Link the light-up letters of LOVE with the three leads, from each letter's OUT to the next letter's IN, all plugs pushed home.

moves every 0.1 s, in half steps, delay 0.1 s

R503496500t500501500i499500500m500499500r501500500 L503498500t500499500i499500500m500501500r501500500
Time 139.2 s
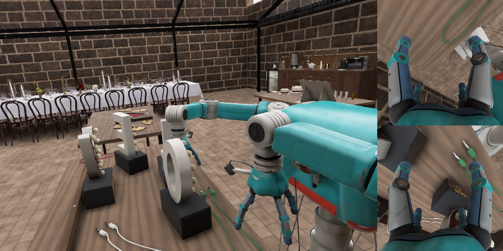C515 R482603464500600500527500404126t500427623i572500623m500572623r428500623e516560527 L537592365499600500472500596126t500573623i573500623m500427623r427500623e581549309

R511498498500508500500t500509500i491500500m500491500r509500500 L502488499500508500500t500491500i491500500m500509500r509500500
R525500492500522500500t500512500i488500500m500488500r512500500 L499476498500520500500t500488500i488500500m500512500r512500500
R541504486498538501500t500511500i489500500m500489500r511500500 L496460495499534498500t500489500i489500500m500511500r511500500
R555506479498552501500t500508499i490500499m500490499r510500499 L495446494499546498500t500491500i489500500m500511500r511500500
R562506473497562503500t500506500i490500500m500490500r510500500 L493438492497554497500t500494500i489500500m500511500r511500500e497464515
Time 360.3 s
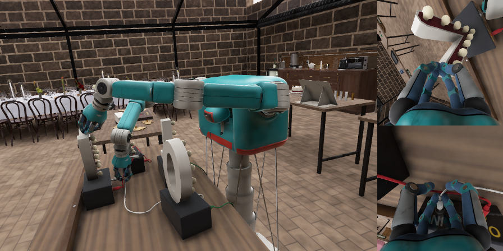C515 R409627495483598514460506409020t500477623i523500623m500509623r491500623e438543548 L394559463437575519572547551000t500507623i506500623m500493623r497500622e496527432

R470496486m500501499r496500501
R475494487m500502500r496500501
R485492489m500503500
R488492492m500503501
hold
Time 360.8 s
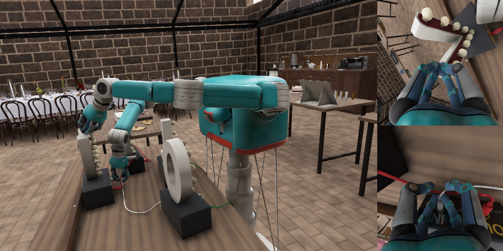C515 R407627494483597515459506409021t500476623i522500623m500511622r489500623e439544547 L394559463437576519572547551000t500507623i506500623m500493623r497500622e496527431

hold
hold
R485494492m500498501r503500500
R482494492m500498502r504500500
R481494493m500497502r505500500
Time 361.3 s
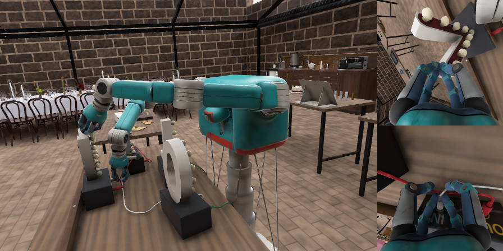C515 R406627494483597515459506409020t500476623i523500623m500510623r489500623e439544547 L394559463437576519572547551000t500507623i506500623m500493623r497500622e496527431

Rr505500499
R482496492r505500498
Rm500499498r505500496
R482496492
hold
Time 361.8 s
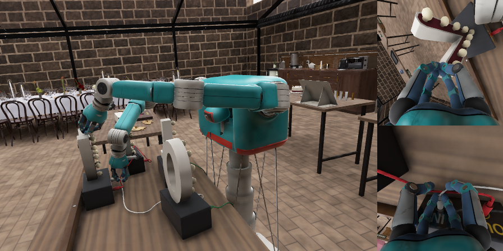C515 R406627494483597515459507409019t500476623i523500623m500509624r490500624e439544547 L394559463437576519572547551000t500507623i506500623m500493623r497500622e495527432

hold
hold
R492494494498500501500t500499500i503500500m500519500r482500500 L498500501t500485491i478500485m500522485r518500487
R500494497m500522499r479500499 L498482501t500498496i494500493m500507493r503500495
R506488500500500500500t500498500i504500500m500524499r478500499 L500464500t500513499i513500499m500488499r485500500
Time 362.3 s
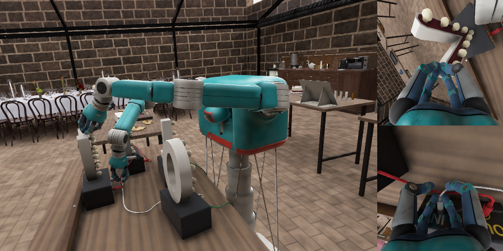C515 R406627494483597515459507409024t500476623i523500623m500513623r487500622e439544547 L394559463438576519573546551000t500507623i506500623m500493623r496500622e495527432

R508474503i502500500r481500499 L508450501t500518500i519500500m500482500r479500501
R514454507m500503500r497500500e495462510 L526456496499500498500
R518436508m500496501r504500501 L546470489r487500502
R530424514i499500500m500494501 L570484480498500494500
R544418520499500498500t500501500m500495501r505500501 L590488475495500491500
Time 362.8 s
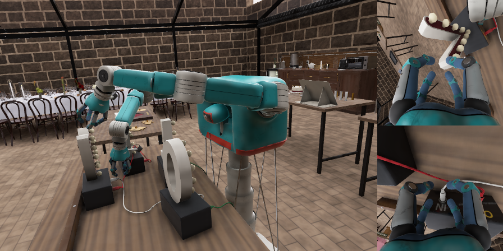C515 R410617496483597515459507409041t500474623i526500623m500529623r471500622e438536550 L401550462440577519574545551035t500524623i523500623m500476623r476500623e498521428

R552412527496500498500 L601490476493500485500
R555408530493500498500e500426552 L601492476489498481500
R556408528492498497500r501500500e506428553 L600492475488498476500
R556408528492498497500e510434555 L600492475489500475500
R556410528492500497500 L600492475488500474500
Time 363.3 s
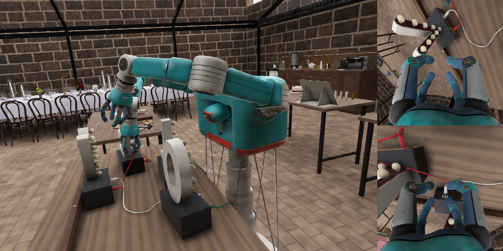C515 R424592502484598509460502408037t500475623i525500623m500525623r474500623e437516564 L428548454453588511580536548037t500525623i525500623m500475623r475500623e511513410

R558406527492500497500 L600490475484498472500
R559408528490500495500 L600492478484498472500e535468483
R556408528490498495500 L598492476486498472500e535470483
R555410527492498497500 L598492473486498472500
R555410527493500498500 L598490473486498475500
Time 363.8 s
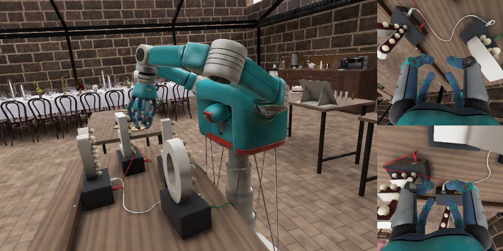C515 R439567510487599499461494408037t500475623i525500623m500525623r475500623e442502580 L455547447477597498586521546037t500525623i525500623m500475623r475500623e521505403

R553414525496500498500 L598492476489498478500
R549420524496500498500e530462532 L598492476491500481500
R540436519 L594492474493500485500
R527456513 L584492478494500490500
R514478507 L565494484
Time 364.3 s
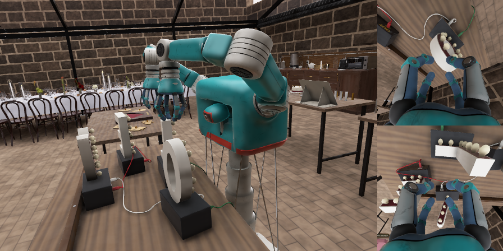C515 R452547516488599495461491408037t500475623i525500623m500525623r475500623e449491590 L482546440494599489589510545037t500525623i525500623m500475623r475500623e534501395

L543496489499500496500
R500498500 L522498495
L507498499
hold
hold
hold
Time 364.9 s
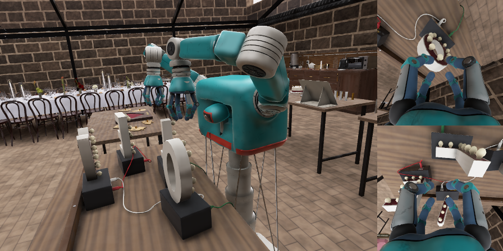C515 R453546516489599495461491408037t500475623i525500623m500525623r475500623e450490590 L490546438497599488589508545037t500525623i525500623m500475623r475500623e541501392

hold
R503496500
R504496502
hold
hold
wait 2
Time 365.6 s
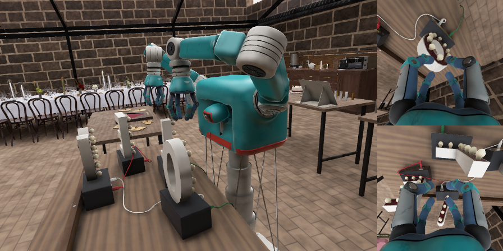C515 R453546517489599495461491408037t500475623i525500623m500525623r475500623e450490590 L490546438497599488589508545037t500525623i525500623m500475623r475500623e541501392

hold
hold
hold
hold
hold
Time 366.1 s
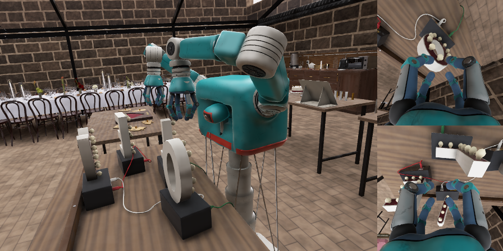C515 R453546517489599495461491408037t500475623i525500623m500525623r475500623e450490590 L490546438497599488589508545037t500525623i525500623m500475623r475500623e541501392

done
